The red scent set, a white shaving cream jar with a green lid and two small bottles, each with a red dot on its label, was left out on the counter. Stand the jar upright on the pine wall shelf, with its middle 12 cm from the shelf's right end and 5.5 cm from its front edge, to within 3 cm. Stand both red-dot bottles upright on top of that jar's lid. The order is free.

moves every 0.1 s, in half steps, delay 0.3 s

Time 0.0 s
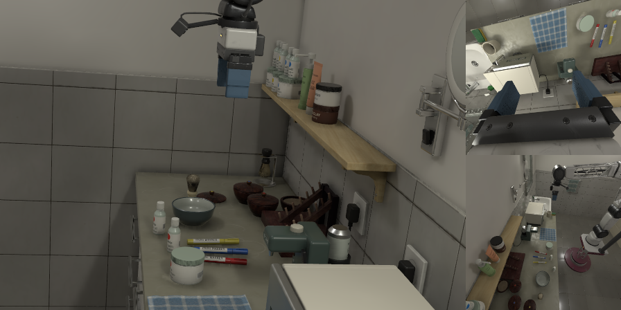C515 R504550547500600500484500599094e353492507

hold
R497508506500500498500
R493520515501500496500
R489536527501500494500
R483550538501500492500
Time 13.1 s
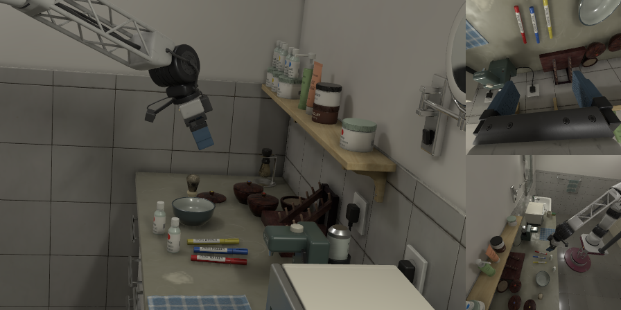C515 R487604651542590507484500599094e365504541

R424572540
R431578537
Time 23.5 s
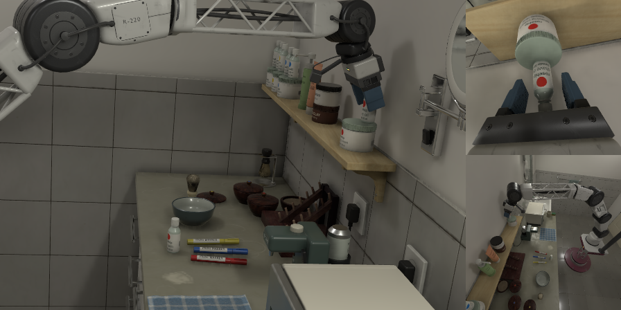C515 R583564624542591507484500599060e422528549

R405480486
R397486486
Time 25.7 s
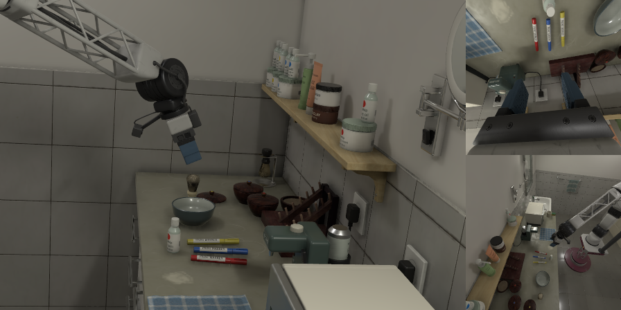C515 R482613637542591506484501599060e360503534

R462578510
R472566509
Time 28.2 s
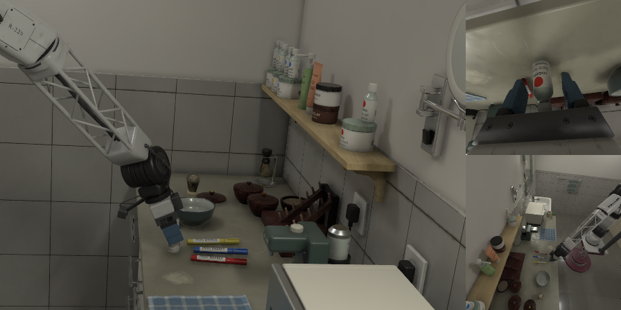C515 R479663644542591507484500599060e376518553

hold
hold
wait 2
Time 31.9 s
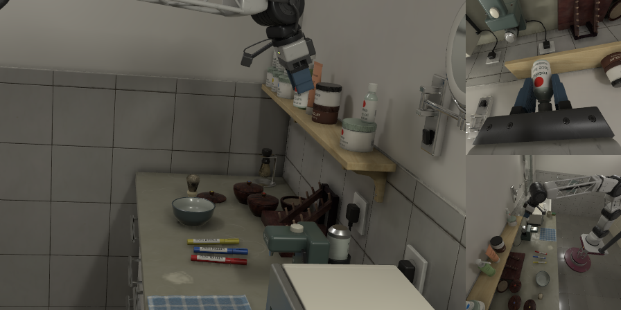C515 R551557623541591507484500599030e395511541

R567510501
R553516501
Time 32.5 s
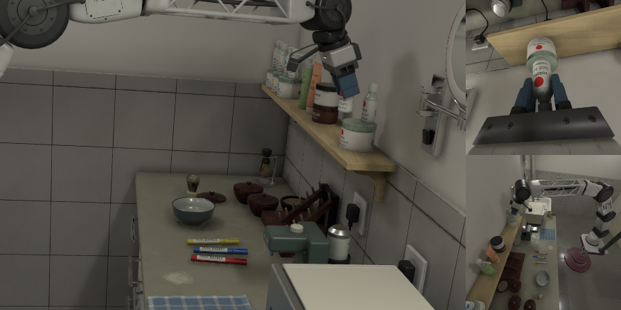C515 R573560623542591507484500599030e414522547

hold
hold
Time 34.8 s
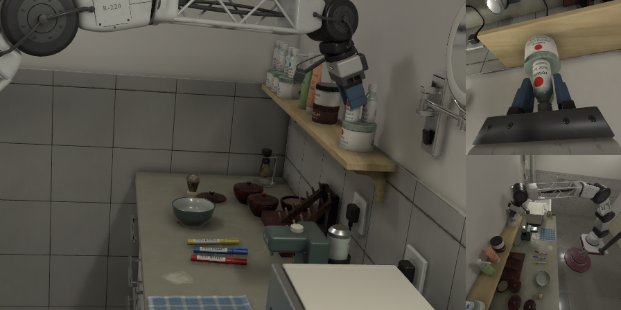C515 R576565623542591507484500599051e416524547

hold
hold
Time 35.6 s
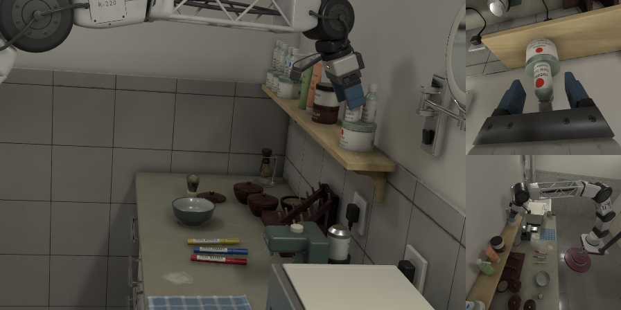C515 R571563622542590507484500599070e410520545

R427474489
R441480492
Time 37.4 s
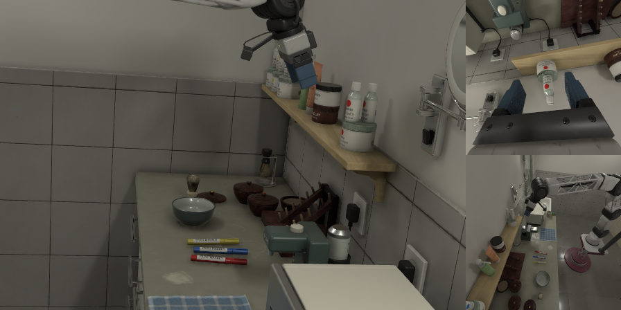C515 R545555618542591507484500599070e389507536

done
